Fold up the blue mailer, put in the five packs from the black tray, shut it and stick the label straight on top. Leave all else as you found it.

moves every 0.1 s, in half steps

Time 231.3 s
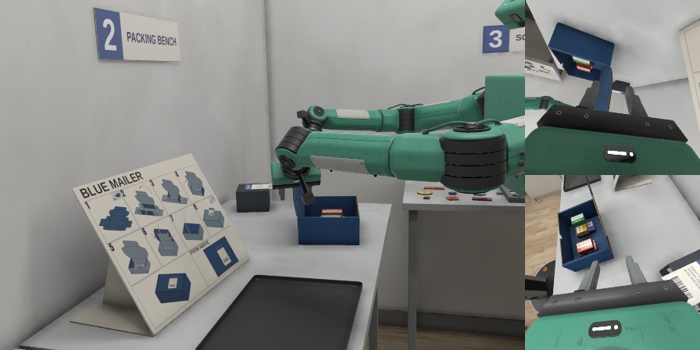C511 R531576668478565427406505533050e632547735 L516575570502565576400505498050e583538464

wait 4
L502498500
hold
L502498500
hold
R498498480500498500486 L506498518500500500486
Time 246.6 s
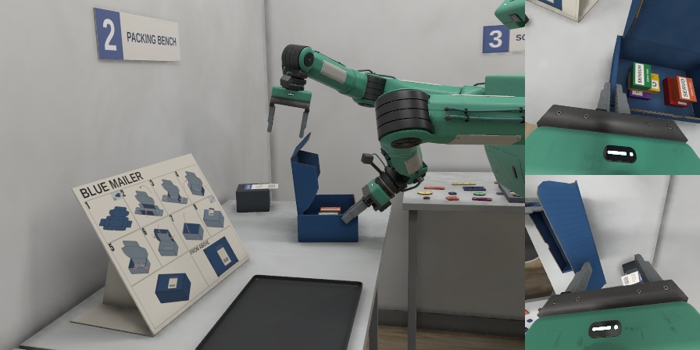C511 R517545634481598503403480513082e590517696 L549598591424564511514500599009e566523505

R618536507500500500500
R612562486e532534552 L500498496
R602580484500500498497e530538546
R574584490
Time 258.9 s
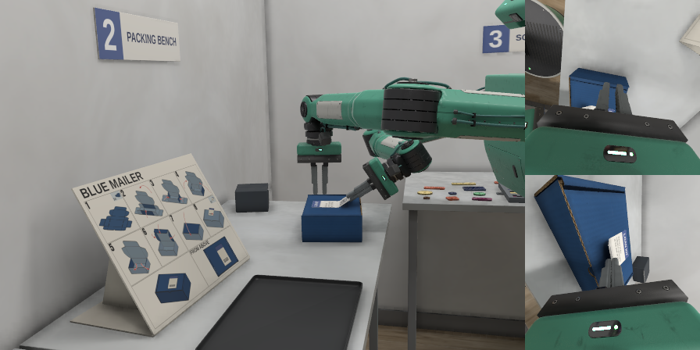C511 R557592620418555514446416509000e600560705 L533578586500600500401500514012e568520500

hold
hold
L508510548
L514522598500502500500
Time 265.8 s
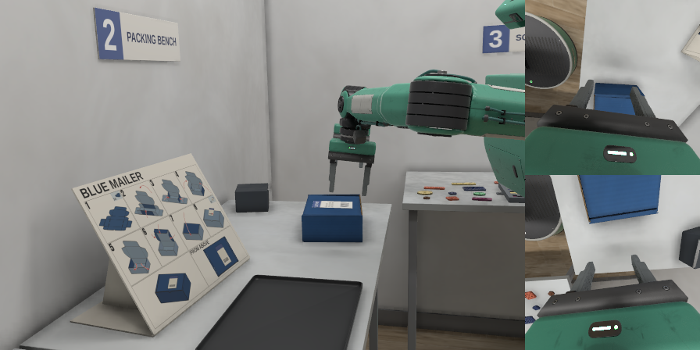C511 R567575669488599502401488510070e630541735 L550575571488599502403488522070e574517481

R566460578504492512500 L538462402502506514500
R542472548502496508500 L524476436502504508500
R514490516
L498500498
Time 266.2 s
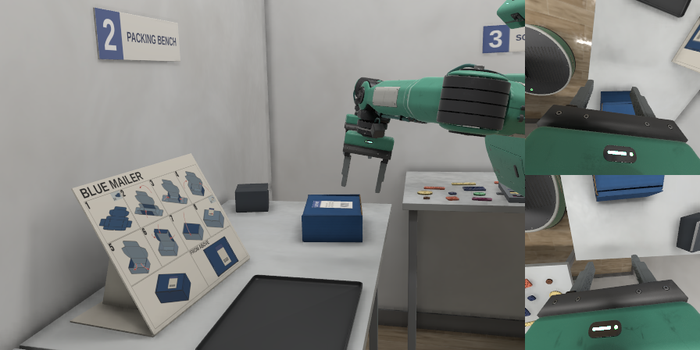C511 R574571678484599502402483508070e646537742 L554571560483598503405482525070e583515467

hold
hold
hold
R504498498 L504498500
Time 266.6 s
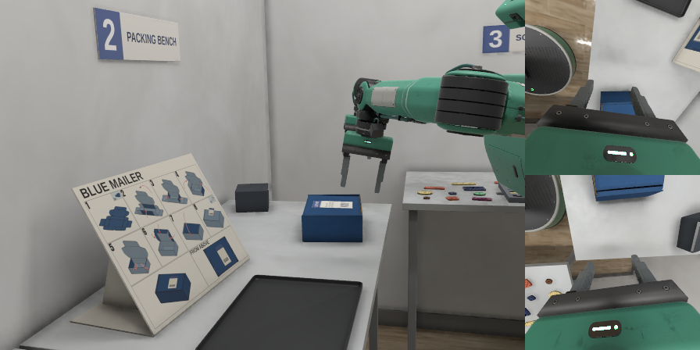C511 R574571678484599502402484508070e646537742 L554571560483598503405483525070e583515467

R504498498 L506498500
hold
hold
hold
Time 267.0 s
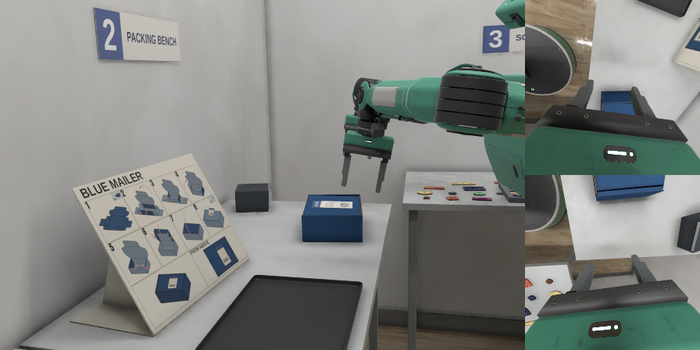C511 R574571678484599502402484508070e646537742 L555571560483599503405483525070e583515467

hold
hold
hold
hold
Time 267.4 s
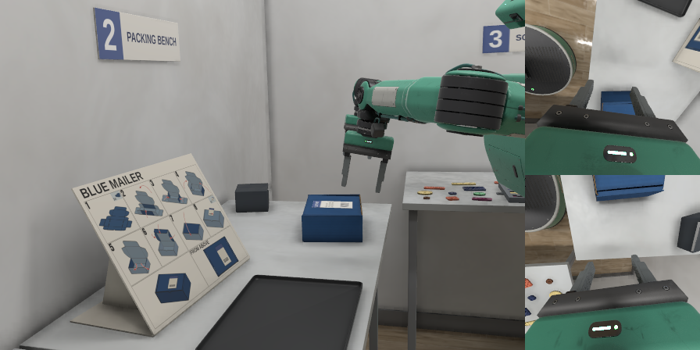C511 R574571678484599502402484508070e646537742 L554571560483599503405483524070e583515467

hold
hold
hold
hold
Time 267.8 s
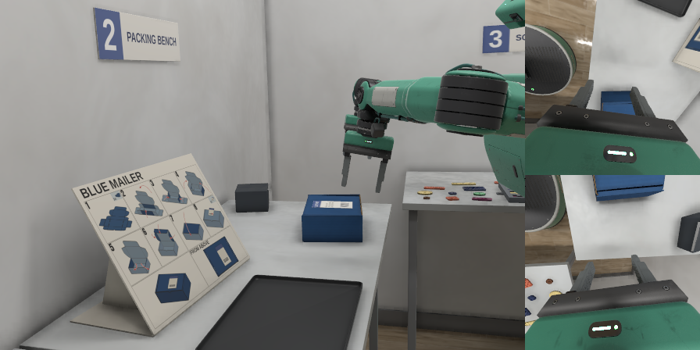C511 R574571678484599502402484508070e646537742 L554571560483599503405483524070e583515467

done
